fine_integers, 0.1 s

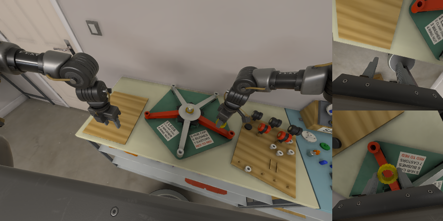R 546 -223 124, -1 -1 -100, -80 60 0, 50. L 400 310 203, 0 1 -100, -12 -99 -1, 51. Base. Head 9 52. Camera 125 12 713, 61 10 -79, 16 -99 0
54590,-22334,12396,13979,-28043,41,5040,39950,30959,20292,-31305,1824,62,5079,0,0,0,1605,9067

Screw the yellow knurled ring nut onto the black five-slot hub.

57991,-16315,13779,19630,-24463,-63,4040,39944,30983,20301,-31313,1823,60,5078,2,0,-1,1609,9066
